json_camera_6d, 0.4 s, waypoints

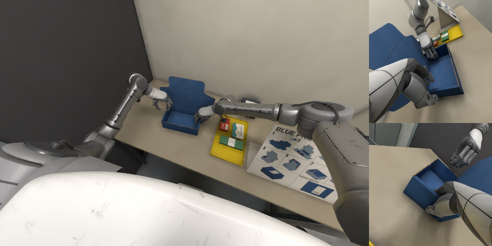R 119 -6 823, 1 50 86, -98 -16 11, 5, tips 19 55 133, 26 77 135, 7 76 134, -11 75 131. L -133 -90 770, 0 55 84, -99 8 -6, 35, tips 14 -25 134, 25 -76 135, 7 -76 135, -11 -77 131. Base. Head 16 57. Camera 1498, 0 -55 -84
{"right": {"position": [0.119, -0.006, 0.823], "rotation": [-0.190, 0.850, -0.491, -0.982, -0.159, 0.106], "gripper": 0.005, "thumb": [0.019, 0.055, 0.133], "index": [0.026, 0.077, 0.135], "middle": [0.007, 0.076, 0.134], "ring": [-0.011, 0.075, 0.131]}, "left": {"position": [-0.133, -0.090, 0.770], "rotation": [0.103, 0.833, -0.544, -0.995, 0.084, -0.060], "gripper": 0.035, "thumb": [0.014, -0.025, 0.134], "index": [0.025, -0.076, 0.135], "middle": [0.007, -0.076, 0.135], "ring": [-0.011, -0.077, 0.131]}, "base": [0.000, 0.000, 0.000], "head": [0.287, 0.987]}

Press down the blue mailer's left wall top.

{"right": {"position": [0.119, -0.006, 0.823], "rotation": [-0.191, 0.850, -0.490, -0.982, -0.159, 0.106], "gripper": 0.000, "thumb": [0.012, 0.069, 0.127], "index": [0.025, 0.069, 0.134], "middle": [0.006, 0.070, 0.132], "ring": [-0.011, 0.073, 0.130]}, "left": {"position": [-0.128, -0.079, 0.762], "rotation": [0.506, 0.721, -0.473, -0.862, 0.422, -0.280], "gripper": 0.035, "thumb": [0.014, -0.026, 0.134], "index": [0.025, -0.077, 0.136], "middle": [0.007, -0.076, 0.135], "ring": [-0.011, -0.076, 0.131]}, "base": [0.000, 0.000, 0.000], "head": [0.288, 0.986]}
